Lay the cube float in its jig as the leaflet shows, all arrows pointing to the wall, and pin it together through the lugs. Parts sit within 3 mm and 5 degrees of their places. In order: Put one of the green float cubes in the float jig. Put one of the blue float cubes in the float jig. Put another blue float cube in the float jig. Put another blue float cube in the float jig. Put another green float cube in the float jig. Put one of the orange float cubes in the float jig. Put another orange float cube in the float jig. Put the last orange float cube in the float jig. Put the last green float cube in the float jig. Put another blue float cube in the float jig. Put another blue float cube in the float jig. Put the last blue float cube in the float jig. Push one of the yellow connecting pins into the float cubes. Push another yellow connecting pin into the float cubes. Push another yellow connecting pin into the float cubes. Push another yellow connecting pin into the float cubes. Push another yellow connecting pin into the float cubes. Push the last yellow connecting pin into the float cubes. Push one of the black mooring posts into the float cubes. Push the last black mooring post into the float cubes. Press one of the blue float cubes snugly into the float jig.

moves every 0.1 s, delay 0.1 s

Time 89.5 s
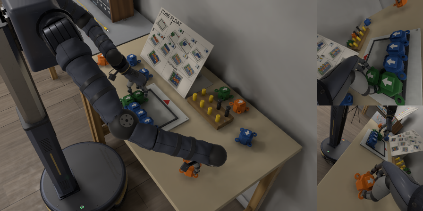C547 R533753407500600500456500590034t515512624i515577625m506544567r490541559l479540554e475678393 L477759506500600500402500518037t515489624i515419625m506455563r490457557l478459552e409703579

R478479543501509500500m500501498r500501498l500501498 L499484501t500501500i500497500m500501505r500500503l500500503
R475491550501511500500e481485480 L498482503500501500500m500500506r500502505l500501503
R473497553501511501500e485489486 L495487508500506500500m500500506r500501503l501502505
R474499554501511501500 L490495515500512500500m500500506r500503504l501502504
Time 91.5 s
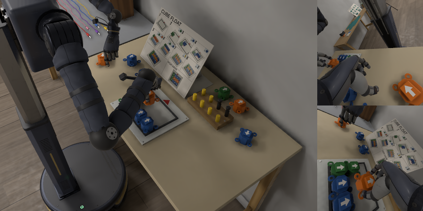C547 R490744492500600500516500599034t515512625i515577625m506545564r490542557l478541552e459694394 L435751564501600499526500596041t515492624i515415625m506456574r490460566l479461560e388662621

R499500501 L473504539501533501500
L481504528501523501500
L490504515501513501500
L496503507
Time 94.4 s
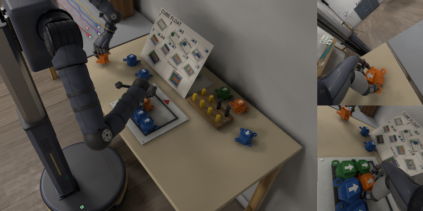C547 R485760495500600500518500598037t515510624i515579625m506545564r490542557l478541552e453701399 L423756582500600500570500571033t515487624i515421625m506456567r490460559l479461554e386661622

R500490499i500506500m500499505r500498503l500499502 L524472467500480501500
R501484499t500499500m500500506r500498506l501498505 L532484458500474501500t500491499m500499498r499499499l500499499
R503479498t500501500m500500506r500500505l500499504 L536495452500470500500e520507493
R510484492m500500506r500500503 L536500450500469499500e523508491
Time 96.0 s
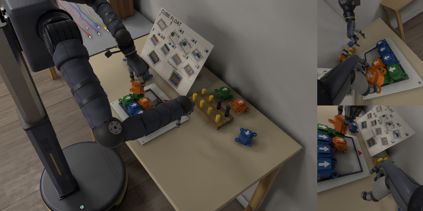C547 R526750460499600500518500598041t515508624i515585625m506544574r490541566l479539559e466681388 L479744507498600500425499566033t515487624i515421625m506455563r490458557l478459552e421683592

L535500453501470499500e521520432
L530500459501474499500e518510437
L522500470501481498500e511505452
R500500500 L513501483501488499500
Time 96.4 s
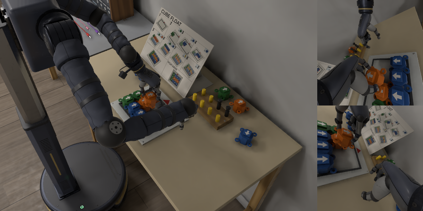C547 R528750458500600500518500598041t515508624i515585625m506544574r490541566l479539559e467681388 L493744489499600499405499532033t515487624i515421625m506455563r490458557l478459552e430692564

L506501493
hold
hold
L499500501500500499500
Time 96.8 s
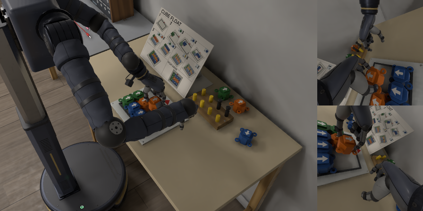C547 R528750458500600500518500598041t515508624i515585625m506544574r490541566l479539559e467680388 L498744482499600500402499517033t515487624i515421625m506455563r490458557l478459552e431692556

L500500500
hold
hold
hold
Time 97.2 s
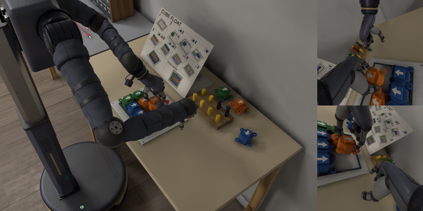C547 R528750458500600500518500598041t515508624i515585625m506544574r490541566l479539559e467680388 L498744482500600500402500517033t515487624i515421625m506455563r490458557l478459552e431693556

hold
hold
hold
L499509500
R500500500 L499519500501500501500
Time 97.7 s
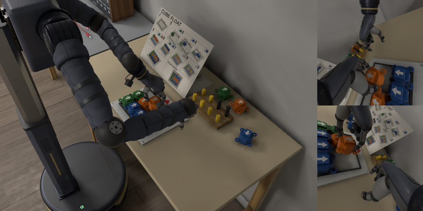C547 R528750458500600500518500598041t515508624i515585625m506544574r490541566l479539559e467680388 L498744482500600500402500517033t515487624i515421625m506455563r490458557l478459552e431693556

L499524501
L497524501
L493518501
L489511501e486515500
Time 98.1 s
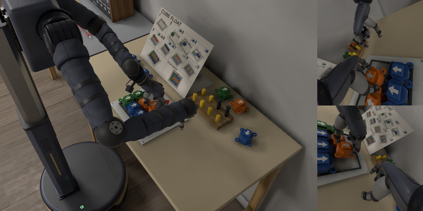C547 R528750458500600500518500598041t515508624i515585625m506544574r490541566l479539559e467681388 L497754483499600501402499517033t515486624i515421625m506455563r490458557l478459552e429696554

L489507502
L491506502
L496504501
L499503500
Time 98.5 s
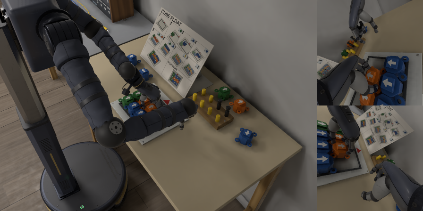C547 R528750458500600500518500598041t515508624i515585625m506544574r490541566l479539559e467681388 L493758483499600501402499517033t515487624i515421625m506455563r490458557l478459552e424700554

L500502500
hold
hold
R503500499500503499500 Lt500494500i500506500
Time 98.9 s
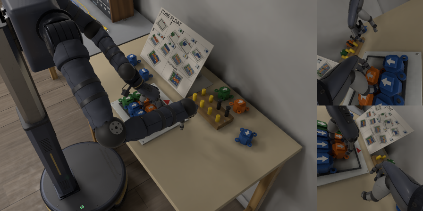C547 R528750458500600500518500598041t515508624i515585625m506544574r490541566l479539559e467681388 L493759483499600501402499517033t515487624i515421625m506455563r490458557l478459552e424700554

R509500497500508499500 L499498500t500498500i500502500
R521501492500518500500 Lt500501500i500499500
R534502488500529500500 L500497501t500502500i500498500
R543502485500536500500 L500494501t500503500i500497500
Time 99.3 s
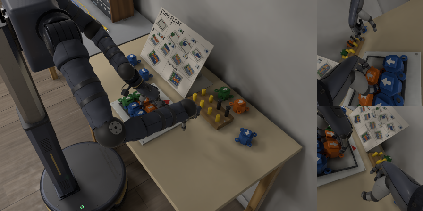C547 R533751457500600500532500595041t515508624i515585625m506544574r490541566l479539559e467681388 L492759483499600501402499517034t515487624i515420626m506455563r490458557l478459552e424700554

R547501483500540500500 L500490501499500499500t500504500i500496500
R549501483500542499500 L500485501i500496500m500501505r500501504l500501503
R549501483499542499500 L499481503m500500506
R550500483499542499500 L496486512m500500506
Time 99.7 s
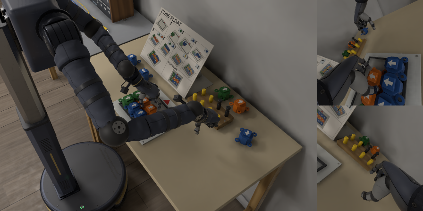C547 R553752449499600500579500561041t515508624i515585625m506544574r490541566l479539559e469685393 L493754484500600500402500517040t515491624i515416626m506456564r490458558l478459552e424700556

R550501483499543499500 L492494523m500500506r500502503l500500502
R550501483499543499500 L487499537m500501505r500502503e487500535
R549501483499542499500 L483500549r500501503l500500502e481498545
R545501485499539499500 L480500555r500500502e476496549
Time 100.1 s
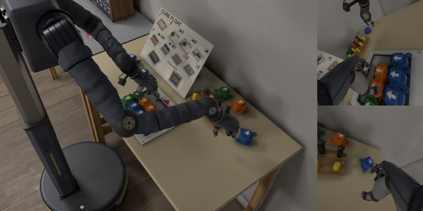C547 R575752441499600501600501502041t515508624i515585625m506544574r490541566l479539560e477693410 L489750493501600500402500517041t515492624i515415626m506456573r490461563l478460556e421700566

R538500487499534499500 L479500555l500500502e473494549
R526499491498523499500 L480500555r500500502e470491546
R513500495498512499500 L480500554l501500501e468489543
R505500498499505499500 L482500549r500499501l501500501e470487537
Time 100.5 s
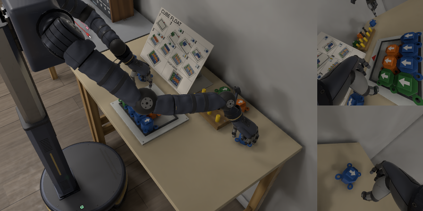C547 R591753436500600501589501455041t515508624i515585625m506544574r490541566l479539560e491689431 L480750517501600500402501517041t515492624i515415626m506457574r490461565l478460558e409697588

R501499499 L484500541e475487530
L490500527l500501501
L495501513
L499500504
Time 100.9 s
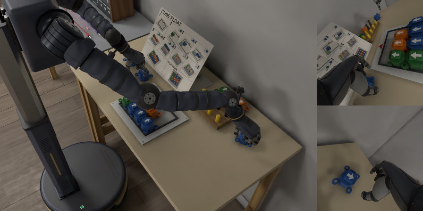C547 R592753436501600500587499451041t515508624i515585625m506544574r490541566l479539560e492688433 L474750535501600500402501517041t515492624i515415626m506457574r490460566l479460559e398692601

L500500501
hold
hold
hold
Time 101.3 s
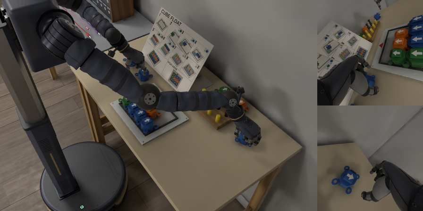C547 R592753435501600500587499451041t515508624i515585625m506544574r490541566l479539560e492688433 L473750536500600500402500517041t515492624i515415626m506457574r490460566l478461559e397692602

hold
B500500504
L500500500 B500500517
R500500501 B500500536
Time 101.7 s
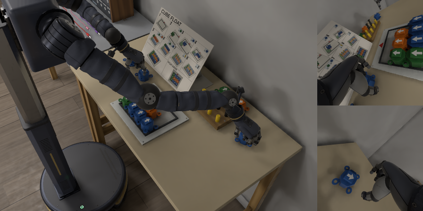C547 R593753436501600500588499452041t515508624i515585625m506544574r490541566l479539560e493688433 L473750536500600500401500517041t515492624i515415626m506457574r490460566l478461559e396692602

R499499504 L499500502 B500500551
L498500503500499500500 B500500559
R499499503 B500500561
B500500557
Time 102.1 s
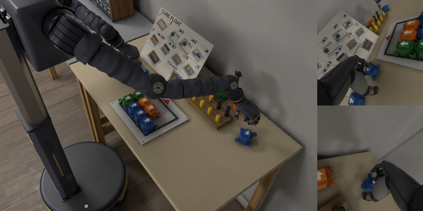C547 R597753466501600500593499464041t515508624i515585625m506544574r490541566l479539560e499688449 L465750549500600500400500503041t515492624i515415626m506457574r490460566l478461559e380692603

B500500545
R501500497 B500500529
L501500499
R501500497 L502500499
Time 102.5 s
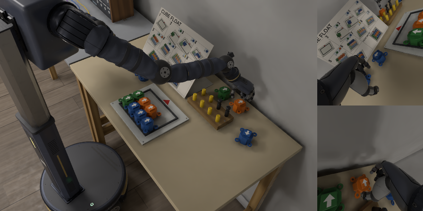C547 R598753497501600500597499478041t515508624i515585625m506544574r490541566l479539560e503688466 L456750560500600500401500488041t515492624i515415626m506457574r490460566l478461559e364692601

hold
hold
hold
hold
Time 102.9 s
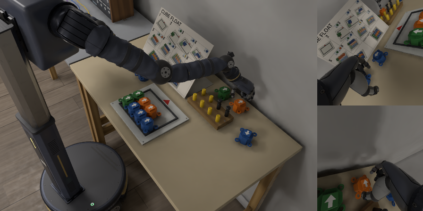C547 R598753496501600500597499478041t515508624i515585625m506544574r490541566l479539560e503688466 L456750559500600500401500488041t515492624i515415626m506457574r490460566l478461559e364692601

R499504498
R500510496
R500515497500501501500
R500516498
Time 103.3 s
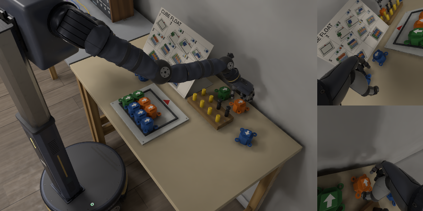C547 R598755495501600500597499478041t515508624i515585625m506544574r490541566l479539560e503688466 L456750560500600500401500488041t515492624i515415626m506457574r490460566l478461559e364692601

R500514500t500505500i501495500r500500499l500500499
R499510500t500503500i501497500r500499500l501500500
R499505500t500504500i500495500
R500503500t500504500i500495500r500500501l500500501
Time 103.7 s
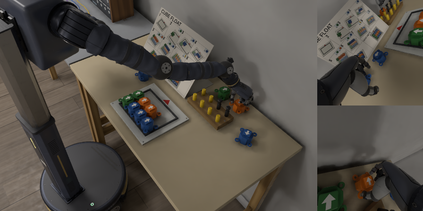C547 R598761495500600500597500477037t515511624i515582625m506544574r490540565l479539559e504687470 L456750560500600500401500488041t515492624i515415626m506457574r490460566l478461559e364692601

hold
Rt500499500i500499500
Rt500504500i500495500m500500499r500500499l500500499
Rt500507499i500493499m500500497r500500497l501500497
hold
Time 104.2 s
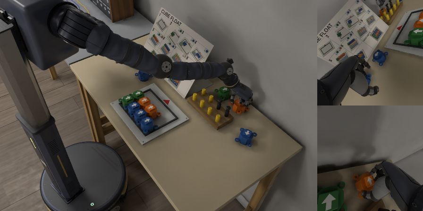C547 R598762495500600500597500477035t515512624i515579625m506544574r490540566l479539560e504686471 L456750560500600500401500488041t515492624i515415626m506457574r490460566l478461559e364692601

R500495499t501509499i501492499m500500497r500500497
R500488500m500500497r500500497l500500497
R499476499m500500497
R495465498m500500497r500500497
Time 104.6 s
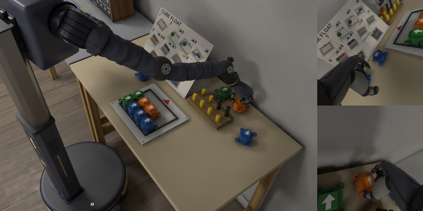C547 R598758495500600500597500477033t515513624i515578625m506544569r490540562l479539556e504687469 L456750560500600500401500488041t515492624i515415626m506457574r490460566l478461559e364692601

R485460496m500500497r500500497l500501498
R473461493500499500500
R459470489m500500497r500501498l500501498
R449479487
